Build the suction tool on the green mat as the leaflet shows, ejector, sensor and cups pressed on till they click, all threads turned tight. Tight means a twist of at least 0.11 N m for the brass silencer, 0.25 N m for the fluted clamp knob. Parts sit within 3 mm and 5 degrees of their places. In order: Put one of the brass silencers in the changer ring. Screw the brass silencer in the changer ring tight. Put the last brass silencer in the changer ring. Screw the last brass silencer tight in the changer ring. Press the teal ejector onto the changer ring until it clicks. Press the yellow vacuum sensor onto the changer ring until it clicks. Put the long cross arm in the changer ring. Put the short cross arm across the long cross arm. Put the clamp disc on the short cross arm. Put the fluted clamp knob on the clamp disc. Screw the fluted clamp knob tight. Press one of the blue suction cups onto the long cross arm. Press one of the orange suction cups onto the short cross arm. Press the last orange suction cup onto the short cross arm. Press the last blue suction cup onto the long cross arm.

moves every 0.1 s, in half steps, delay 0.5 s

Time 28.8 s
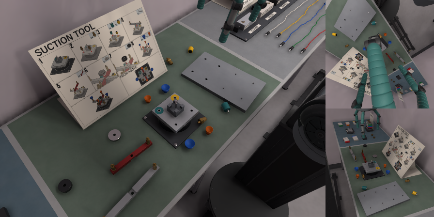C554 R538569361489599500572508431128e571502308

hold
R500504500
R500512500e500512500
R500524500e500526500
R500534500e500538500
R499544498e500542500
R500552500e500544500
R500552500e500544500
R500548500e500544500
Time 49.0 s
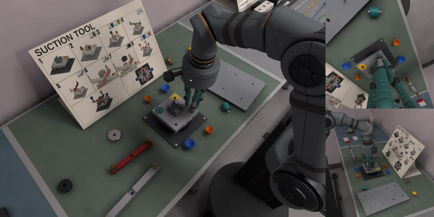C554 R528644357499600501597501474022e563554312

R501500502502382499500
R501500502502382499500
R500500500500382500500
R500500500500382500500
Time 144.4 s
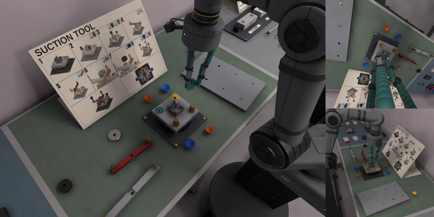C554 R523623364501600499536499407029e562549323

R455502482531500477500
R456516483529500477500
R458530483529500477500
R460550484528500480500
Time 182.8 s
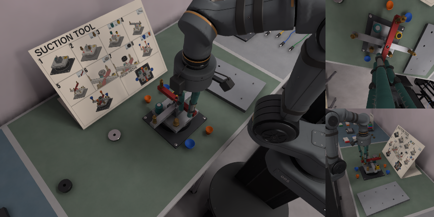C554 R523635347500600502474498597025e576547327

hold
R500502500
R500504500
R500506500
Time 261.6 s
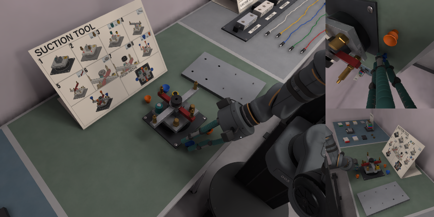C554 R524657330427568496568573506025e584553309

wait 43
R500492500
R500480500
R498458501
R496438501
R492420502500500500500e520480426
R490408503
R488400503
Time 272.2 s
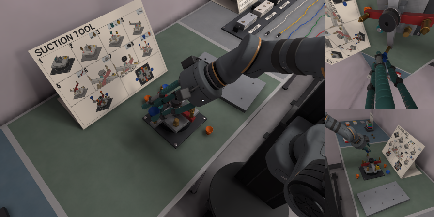C554 R496625340427569503569573500036e579549295

hold
R498508501
R498504501
R500502500
R500498500
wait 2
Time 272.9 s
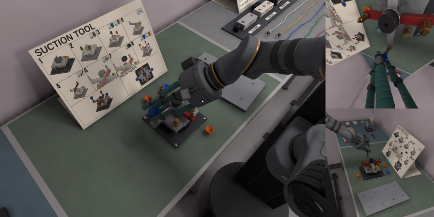C554 R496626340427569502569573500036e579549295

hold
hold
hold
hold
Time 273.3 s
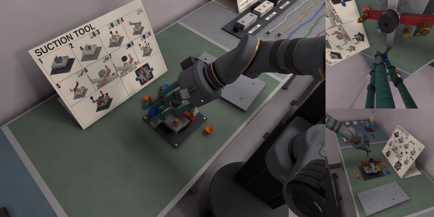C554 R496626340428570502570572500036e579549295

R500500500500500500510
hold
hold
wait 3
R502492501
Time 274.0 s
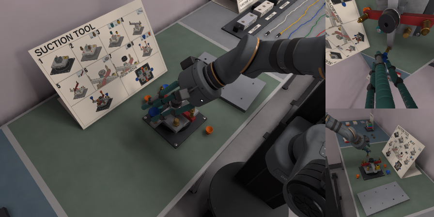C554 R496626340428569502570572500043e579549295

R504478501
R507456502
R508438506500496500514
R505418511499492498500
R501406518499488498500
R498410530498482499500
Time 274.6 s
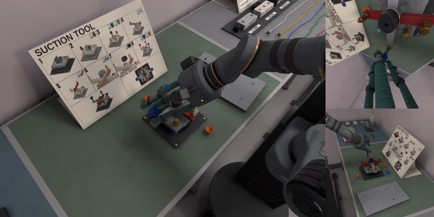C554 R496624340428570503570572500046e579548294

R496422543498476499500
R494446560498466499500
R492470575498456501500
R492490588497450503500
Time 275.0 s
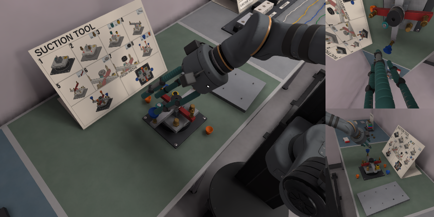C554 R498610341429570500570571502055e580547293

R493500591495448505500
R494510587494448508500
R493520579494452508500
R495544562496464507500
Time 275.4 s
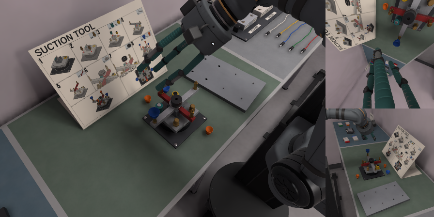C554 R497595353433572483569569519060e570550313

R498568544496476507500
R498590523497484505500
R498606515499492504500
R497612511499494502500e488548518
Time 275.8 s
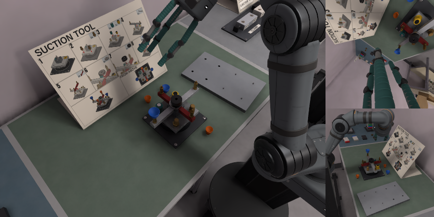C554 R496596370441570460558571539060e559560350

R501610510501496502500e490550517
R499610511501496502500e491548519
R498604509501496502500e491550519
R497590505502496499500
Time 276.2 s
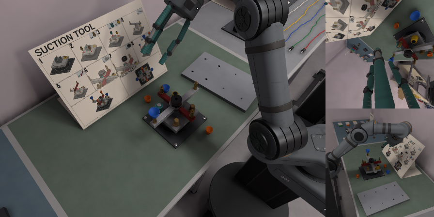C554 R495612378447567448548574546060e555569363

R496572501502498499500
R495548497
R497526497
R499510498
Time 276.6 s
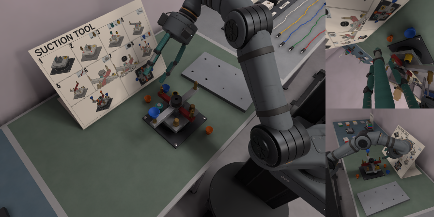C554 R495638381448565445544576547060e553581367

hold
hold
hold
hold
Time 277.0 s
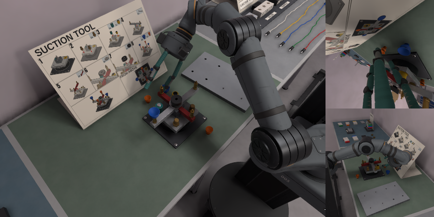C554 R494649381448565444544576548060e552586369

R495504497500500500483
R492510494
R487518489500498500500
R484522488
R482522488
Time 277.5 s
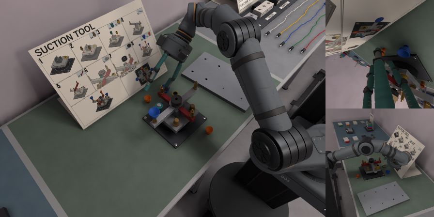C554 R494650381448565445544576548060e552586369

R487520489
R491514492
R495508495
hold
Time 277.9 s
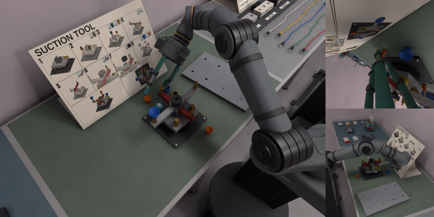C554 R491653379449565444544576549043e550588368

R500502500
R502502499500500500460
R500500500500500500460
R500500500500500500460
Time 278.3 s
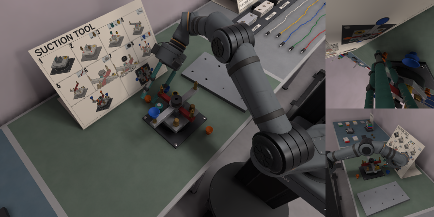C554 R489656377449565444544576549043e548590367

R500500500500500500463
hold
hold
hold
